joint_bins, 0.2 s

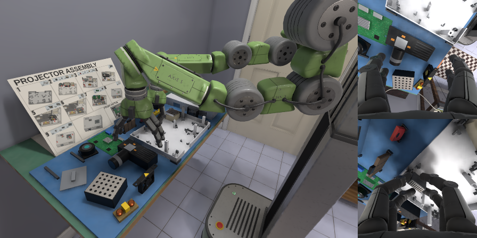R joints -38 42 29 17 163 95 -39, 540 227 61, -2 25 -97, -69 -71 -17, 15, tips 19 -18 146, 18 13 144, -18 18 147, -18 -12 144. L joints 29 -16 80 49 61 -148 56, 444 402 131, 0 -1 -100, -91 -42 0, 126, tips 18 74 147, 18 -74 147, -18 -74 147, -18 74 147. Torso joints 695. Base. Camera 97 736 506, 43 -73 -53, -84 -55 6

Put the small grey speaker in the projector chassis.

127 125 130 130 127 127 131 17 127 130 127 128 124 126 128 124 126 128 131 127 128 128 128 128 128 128 128 255 128 128 128 128 128 128 128 128 128 128 128 128 128 128 128 128
